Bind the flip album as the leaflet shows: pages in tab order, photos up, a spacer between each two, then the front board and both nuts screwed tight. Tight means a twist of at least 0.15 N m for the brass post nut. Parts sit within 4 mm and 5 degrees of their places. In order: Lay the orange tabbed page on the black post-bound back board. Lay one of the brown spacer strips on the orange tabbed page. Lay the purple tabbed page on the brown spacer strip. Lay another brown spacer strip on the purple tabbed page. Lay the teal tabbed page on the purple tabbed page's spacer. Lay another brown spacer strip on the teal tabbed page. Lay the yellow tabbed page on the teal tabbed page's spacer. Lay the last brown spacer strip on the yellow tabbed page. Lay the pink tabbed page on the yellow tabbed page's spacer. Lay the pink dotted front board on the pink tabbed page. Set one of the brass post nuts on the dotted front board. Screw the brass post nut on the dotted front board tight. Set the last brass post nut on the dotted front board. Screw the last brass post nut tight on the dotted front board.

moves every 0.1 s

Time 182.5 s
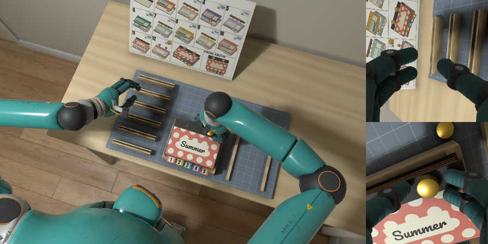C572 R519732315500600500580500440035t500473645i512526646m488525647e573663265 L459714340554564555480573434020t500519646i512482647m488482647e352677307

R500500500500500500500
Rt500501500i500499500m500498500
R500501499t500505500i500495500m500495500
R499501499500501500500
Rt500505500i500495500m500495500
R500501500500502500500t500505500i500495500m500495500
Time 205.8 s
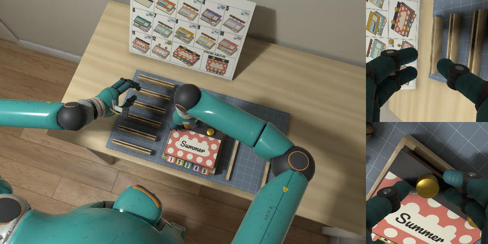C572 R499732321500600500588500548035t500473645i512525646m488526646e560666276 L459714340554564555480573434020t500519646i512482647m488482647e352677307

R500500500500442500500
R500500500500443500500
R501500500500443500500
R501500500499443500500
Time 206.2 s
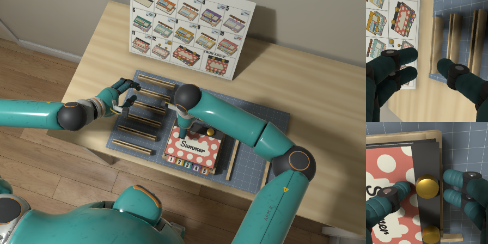C572 R500732321500600500521500598035t500473645i512525646m488525646e560666276 L459714340554564555480573434020t500519646i512482647m488482647e352677307

R501500500499443500500
R500500500500442500500
R501500500500442500500
R501500500500447499500
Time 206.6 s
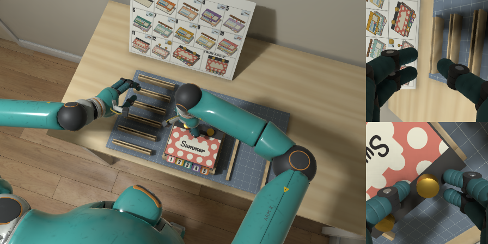C572 R500732321500600500440500580035t500473645i512525646m488525646e560665276 L459714340554564555480573434020t500519646i512482647m488482647e352677307

R500501500500467500500
R499501500500487500500
R500500500
hold
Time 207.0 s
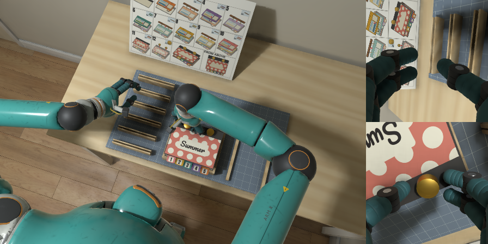C572 R500732321500600500425500566035t500473645i512525646m488525646e560665276 L459714340554564555480573434020t500519646i512482647m488482647e352677307

R501500500500501500500t500504500i500497500m500496500
R501500501t500505500i500496500
R501499501500501500500m500496500
R501499500500502500500t500505500i500496500m500496500
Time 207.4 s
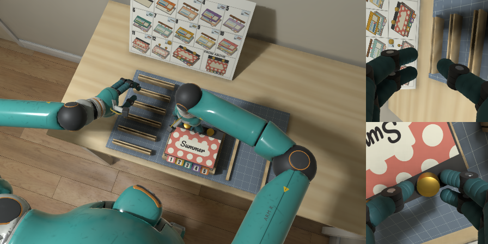C572 R500732321500600500426500567027t500478645i512522646m488522646e560665276 L459714340554564555480573434020t500519646i512482647m488482647e352677307

Rt500504500i500496500m500496500
R500500500500501500500t500504500m500496500
R500500500500502500500t500504500i500496500m500496500
R500500500500507500500t500504500i500501500m500496500
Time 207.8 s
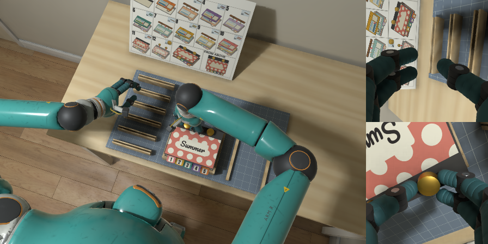C572 R500732321500600500429500570019t500482646i512519646m488517646e560664276 L459714340554564555480573434020t500519646i512482647m488482647e352677307

R500500500500513500500t500499500m500496500
R500500500500527500500m500496500
R499501500500540500500m500495500
R499501500500549500500t500502500m500499500
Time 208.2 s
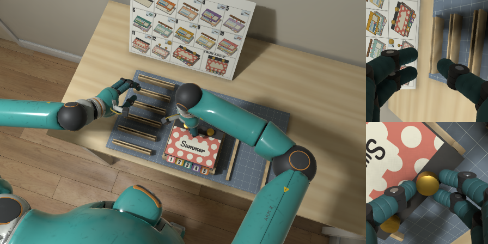C572 R500732321500600500467500594019t500480646i512520646m488513647e560665276 L459714341554564555480573434020t500519646i512482647m488482647e352677307

R499500500500554501500t500506498i500497499m500499499
R499499500501556501500t500509497i500495499m500496498
R499499500501556500500t500510497i500494499m500495498e500498500
R499499501500556500500t500509497
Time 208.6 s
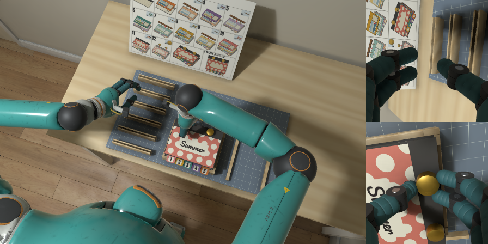C572 R500732320500600500547500588016t500482645i512518646m488512646e560666276 L459714340554564555480573434020t500519646i512482647m488482647e352678307

R499499502500556500500t500509497
R499499503501556500500
R500499503501556500500
R501499504501557500500
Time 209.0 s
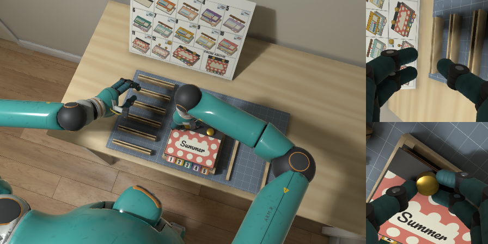C572 R499732320499600500597501524016t500482646i512518646m488512646e560666276 L459714340554564555480573434020t500519646i512482647m488482647e352677307

R501499504501557500500
R502500504501556500500
R502501503500556500500
R503500503500557499500
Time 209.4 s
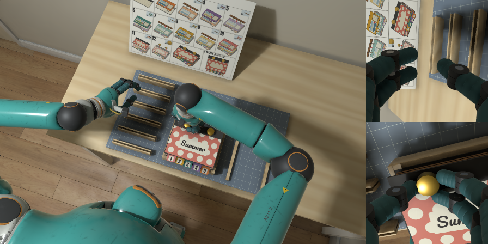C572 R499732321499600500583501444016t500482645i512518646m488512646e560668276 L459714340554564555480573434020t500519646i512482647m488482647e352677307

R503500502501557499500
R503500502501557499500
R504500502500556500500
R504500502500556500500e501499500
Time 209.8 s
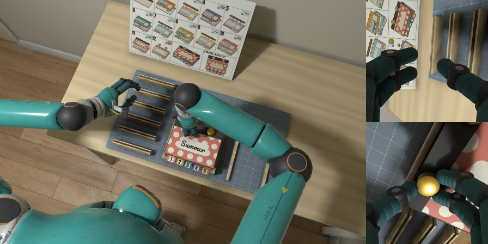C572 R499732321499600500524500403016t500482645i512518646m488513646e559669276 L459714340554564555480573434020t500519646i512482647m488482647e352677307

R504500501500557499500
R505500500500557499500i500495498
R504500500500556499500
R504500499500556499500
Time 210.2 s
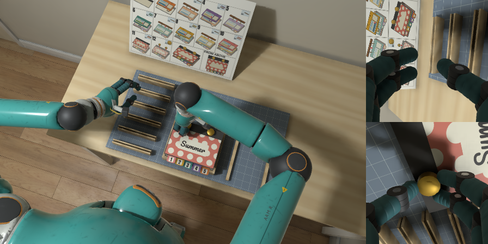C572 R499732322500600500444500417016t500483645i512518646m488513646e559670276 L459714341554564555480573434020t500519646i512482647m488482647e352678307

R504500499500556500500
R503500498500556500500
R502500498500556499500
R501500498500556499500
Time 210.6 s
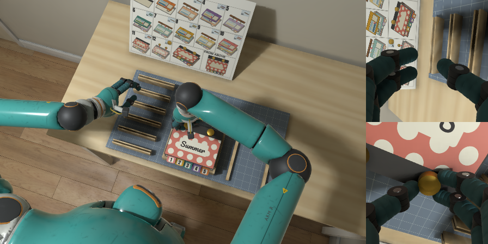C572 R500732322500600500400500496015t500484645i512519646m488513646e560672276 L459714341554564555480573434020t500519646i512482647m488482647e352678307

R501500498500553500500
R501500498500533500500
R500499499500512500500
hold
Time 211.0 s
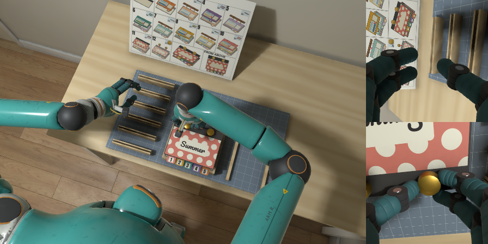C572 R500732321500600500407500536015t500484645i512519646m488513646e560673275 L459714341554564555480573434020t500519646i512482647m488482647e352678307

hold
R500499499500497500500t500505498i500495498
R500499499500493500500t500502499i500498499m500499499
R500499500500480500500t500499500i500501500m500501500
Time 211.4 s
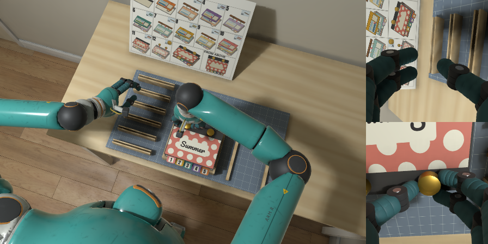C572 R500732321500600500404500528017t500483645i512520646m488514646e560673275 L459714341554564555480573434020t500519646i512482647m488482647e352678307

R500499500500466500500t500498500i500502500m500502500
R500499500500453500500t500497500i500503500m500503500
R500500500500446499500t500496500i500504500m500504500
R500501500500443499500t500493500i500506500m500511500
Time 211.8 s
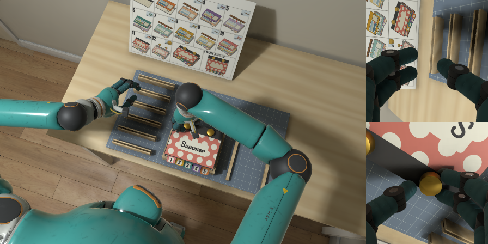C572 R500732321501600500409501459024t500479645i512523646m488518647e560671276 L459714340554564555480573434020t500519646i512482647m488482647e352678307

R500500500500443500500t500494500i500503500m500511500
R500499501500443500500m500510500
R499500500500442500500t500498500m500503500
R499500500499442500500m500499500
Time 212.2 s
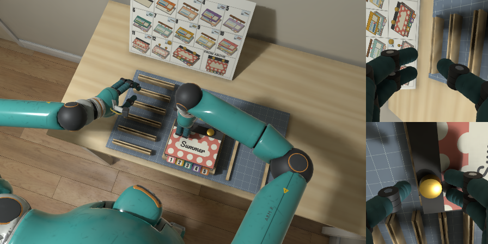C572 R500732321500600500461500408036t500474645i512526646m488528647e560670276 L459714340554564555480573434020t500519646i512482647m488482647e352678307

R500500500499443500500
R499500501500443500500m500498500
R499500500500442500500
R499500499500442500500
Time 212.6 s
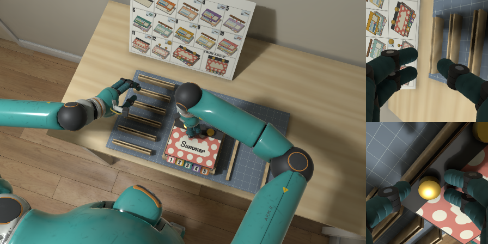C572 R500732321500600500554500416035t500474645i512526646m488526646e560668276 L459714340554564555480573434020t500519646i512482647m488482647e352678307

R500500499500443500500
R500500500500443500500
R500500500500443500500
R500500500500443500500
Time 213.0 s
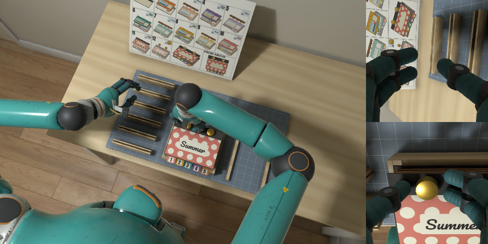C572 R500732321500600500599500485035t500474645i512526646m488526646e560667276 L459714340554564555480573434020t500519646i512482647m488482647e352678307

R500500500500442500500
R500500500500442500500
R501500499500443500500
R501500499500443499500
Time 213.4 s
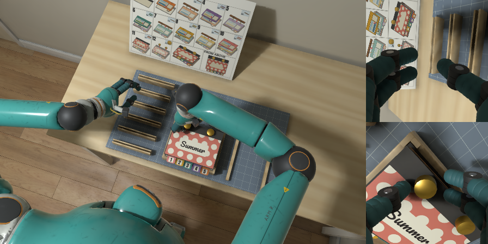C572 R500732321499600500582500557035t500474645i512526646m488526646e560666276 L459714340554564555480573434020t500519646i512482647m488482647e352678307

R501499500500443499500
R500499500499442500500
R501500500499442500500
R501500500500443500500
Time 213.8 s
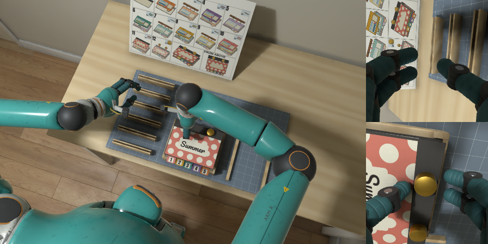C572 R500732321500600500500500600035t500474645i512526646m488526646e560665276 L459714341554564555480573434020t500519646i512482647m488482647e352678307

R500500500500443500500
R500500500500442500500
R500500500499446500500
R501500500500467500500
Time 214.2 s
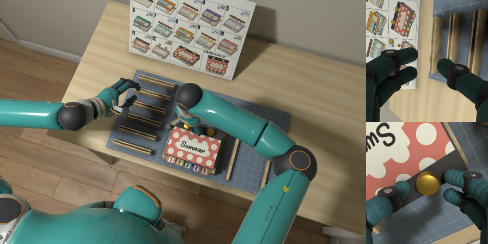C572 R500732321500600500434500575035t500474645i512526646m488526646e560665276 L459714340554564555480573434020t500519646i512482647m488482647e352678307

R500500500500488500500
hold
hold
R500501500t500504500i500497500m500496500
R500501500500501500500t500505500i500496500m500495500
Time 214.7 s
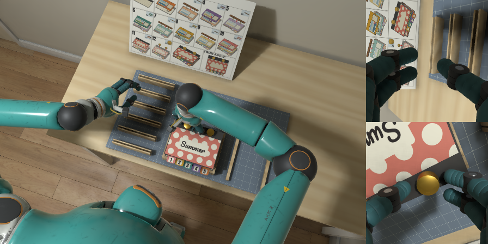C572 R500732321500600500426500567033t500474645i512525646m488525647e560665276 L459714340554564555480573434020t500519646i512482647m488482647e352678307

R499501499500502500500t500505500i500496500m500495500
Rt500505500i500496500m500495500
R500500500500501500500t500505500i500496500m500495500
R500500500500502500500t500505500i500496500m500495500
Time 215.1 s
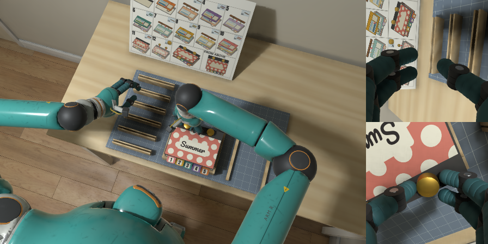C572 R500732321500600500427500569022t500481646i512520646m488519647e560665276 L459714340554564555480573434020t500519646i512482647m488482647e352678307

R500500500500507500500t500499500i500496500m500495500
R500500500500513500500t500499500i500496500m500495500
R500500500500527500500i500501500m500495500
R500500500500540500500t500503499i500500499m500499499
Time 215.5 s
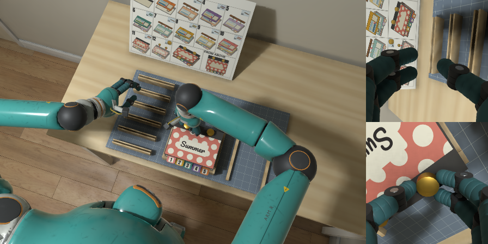C572 R500732321500600500445500583019t500480646i512518646m488514647e560665276 L459714341554564555480573434020t500519646i512482647m488482647e352678307

R500501500500549500500t500506498i500498499m500498499
R499500500501554500500t500510497i500494499m500496498
R498500500501556500500i500494499m500495498e500498500
R499500501500556500500i500493498
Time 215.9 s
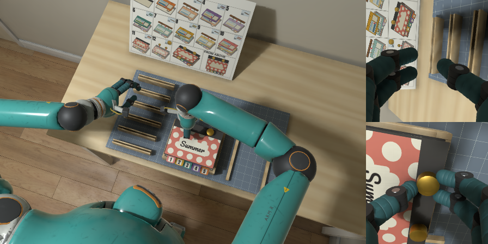C572 R500732320500600500509500600016t500482645i512518646m488514646e560665276 L459714340554564555480573434020t500519646i512482647m488482647e352678307

R499500501500556500500
R499500501501556500500
R499500502501556500500
R500500503501557500500
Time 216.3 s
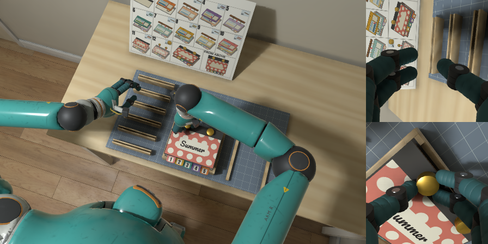C572 R500732320500600499585500552016t500482645i512517646m488513646e560666276 L459714340554564555480573434020t500519646i512482647m488482647e352678307

R500500503501557500500
R501500503501556500500
R502500503501556500500
R502500503501557499500
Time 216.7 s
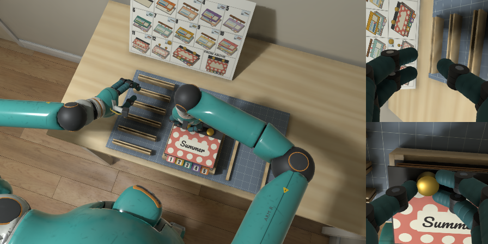C572 R499732320499600500598501482016t500482645i512517646m488513646e560667276 L459714340554564555480573434020t500519646i512482647m488482647e352678307

R502500503500557499500
R503500503500556500500
R504500502501556500500
R504500502501557499500
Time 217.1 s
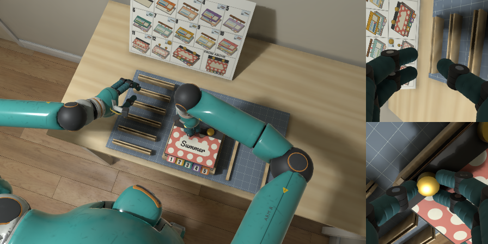C572 R499732321499600500544501410016t500482645i512517646m488514646e560669276 L459714340554564555480573434020t500519646i512482647m488482647e352678307

R503500501500557499500
R503500501500556499500e500500500
R504500500500556500500
R504500500500557500500
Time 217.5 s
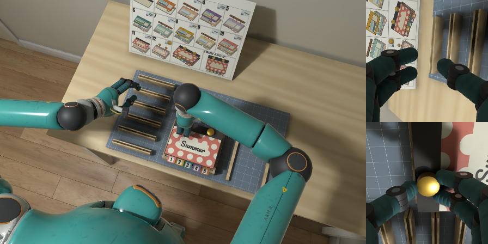C572 R499732321500600500472500404016t500482645i512517646m488514646e560670276 L459714341554564555480573434020t500519646i512482647m488482647e352678307

R503500499500557500500
R503500499500556500500
R502500498500556500500
R502500498499556500500
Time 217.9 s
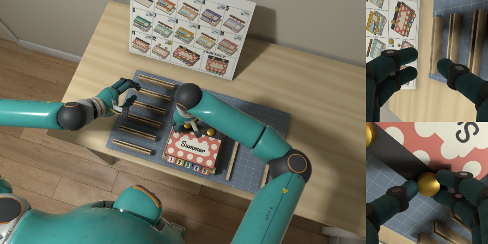C572 R500732321500600500406500466016t500483645i512517646m488514646e560672276 L459714341554564555480573434020t500519646i512482647m488482647e352678307

R501500498500556500500
R501500498500552500500
R501500499500533500500
hold
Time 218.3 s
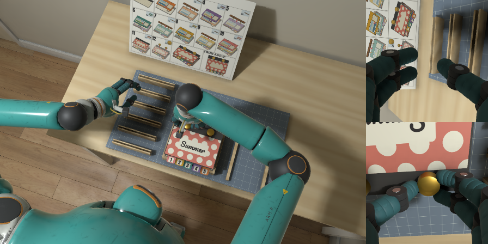C572 R500732321500600500406500534016t500483645i512517646m488514646e560674275 L459714341554564555480573434020t500519646i512482647m488482647e352678307

R500500499500502500500
hold
hold
R500500499499498500500t500506498i500495498m500496499
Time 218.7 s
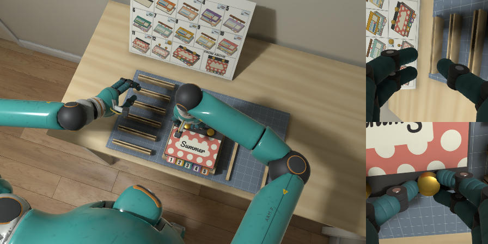C572 R500732321500600500406500535016t500483645i512517646m488514646e560674275 L459714341554564555480573434020t500519646i512482647m488482647e352678307

R500500499500493500500t500502499i500498499m500499499
R500500500500480500500t500499500i500501500m500501500
R500500500500466500500t500498500i500502500m500502500
R500500500500454500500t500497500i500503500m500503500
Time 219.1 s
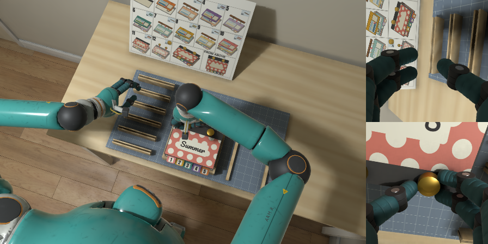C572 R500732321500600500400500499020t500481645i512520646m488516646e560673275 L459714340554564555480573434020t500519646i512482647m488482647e352678307

R500500500500446500500t500496500i500504500m500504500
R500500500500443499500t500492500i500507500m500510500
R500500501500443499500m500511500
R500500501499443500500t500496500i500505500m500510500
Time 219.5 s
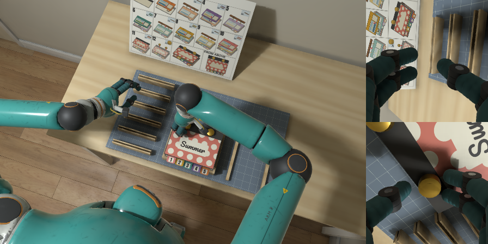C572 R500732321501600500426501432033t500474645i512525646m488524646e560671276 L459714340554564555480573434020t500519646i512482647m488482647e352678307

R500500501499442500500m500507500
R499500500500442500500i500501500
R499500500500442500500i500498500
R500500500500443500500m500499500
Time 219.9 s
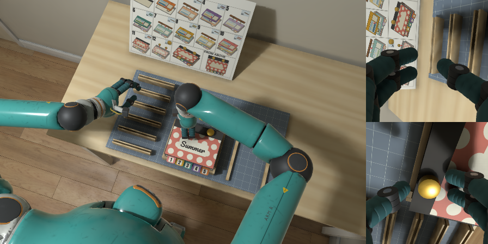C572 R500732321500600500514500401038t500473645i512527646m488530646e560670276 L459714340554564555480573434020t500519646i512482647m488482647e352678307

R500500500500443500500m500497500
R499500499500442500500m500496500
R499500499500442500500
R500500500500443500500
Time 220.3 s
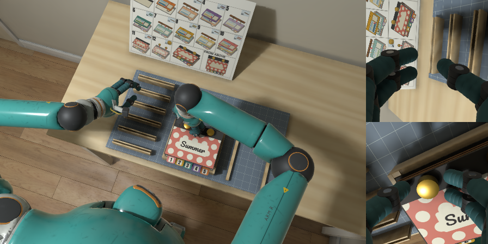C572 R500732321500600500584500446035t500473645i512525646m488526646e560668276 L459714340554564555480573434020t500519646i512482647m488482647e352678307

R500500500500443500500
R500500500500443500500
R500500499500442499500
R500500499500442499500
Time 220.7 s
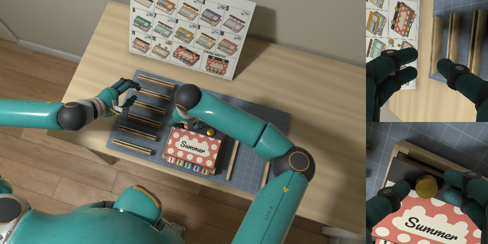C572 R500732321500600501596500528035t500473645i512525646m488526646e560667276 L459714340554564555480573434020t500519646i512482647m488482647e352678307

R500500500499443500500
R501500500499443500500
R501500500500442500500
R501500500500442500500
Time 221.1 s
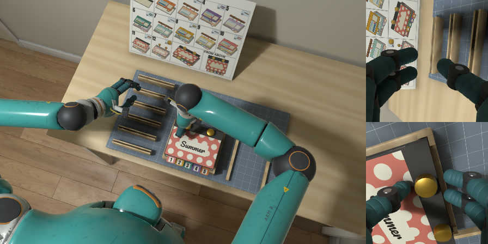C572 R500732321500600500542500591035t500473645i512525646m488526646e560666276 L459714340554564555480573434020t500519646i512482647m488482647e352678307

R500500500500443500500
R500500500500443500500
R501500500500442500500
R501500500500442499500
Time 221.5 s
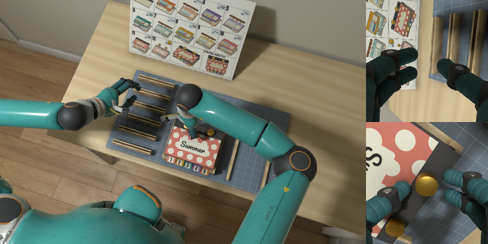C572 R500732321500600500459500591035t500473645i512525646m488526646e560665276 L459714340554564555480573434020t500519646i512482647m488482647e352678307

R500500500500447499500
R500500500499467500500
R500500500499488500500
R500500500500498500500
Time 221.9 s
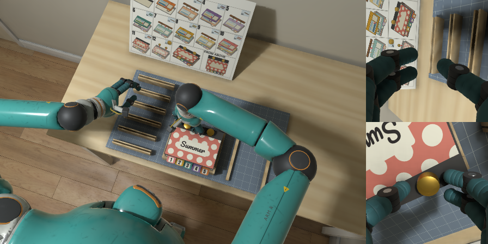C572 R500732321500600499426500568035t500473645i512525646m488526646e560665276 L459714340554564555480573434020t500519646i512482647m488482647e352678307

hold
Rt500504500i500496500m500497500
Rt500505500m500496500
R500501500500501500500t500505500i500496500
Rt500505500i500496500m500496500
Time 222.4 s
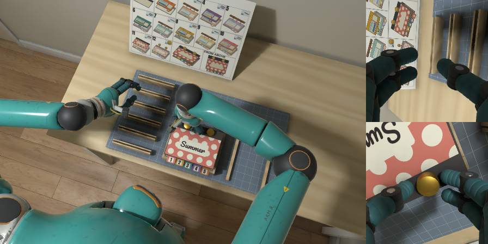C572 R500732321500600500426500568029t500477645i512522646m488523646e560665276 L459714340554564555480573434020t500519646i512482647m488482647e352678307

R500500500500502500500t500505500i500496500m500496500
Rt500505500i500496500
R500500500500502500500t500505500i500496500m500496500
R500500500500506500500t500500499i500501500m500496500
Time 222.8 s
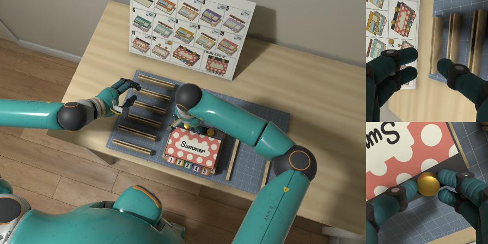C572 R500732321500600500428500570020t500482646i512519647m488519646e560665276 L459714340554564555480573434020t500519646i512482647m488482647e352678307

R500501500500513500500t500499500i500501500
R500501500500527500500m500496501
R500500500500541500500m500496500
R499500500500549500500m500495500
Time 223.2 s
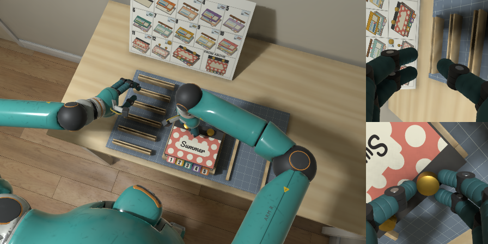C572 R500732321500600499460501592019t500480646i512519646m488515647e560665276 L459714340554564555480573434020t500519646i512482647m488482647e352678307

R499500500501553500500m500494500e500499500
R499501500501556500500t500503499i500499500m500499500
R499501500501556501500t500507498i500496499m500498499
R499501500500556501500t500511496i500494498m500496497
